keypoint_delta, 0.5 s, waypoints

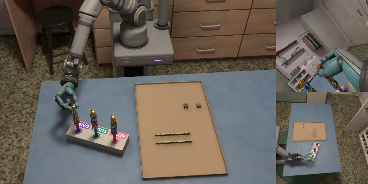R -223 834 750, 62 4 -78, -78 -1 -62, 4, tips 11 27 104, 13 50 105, 6 36 59. Base. Camera 1852, 0 71 70, 100 0 0

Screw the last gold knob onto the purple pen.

R610501524290500437290500477t504511497i502490497m500500494 B500500500
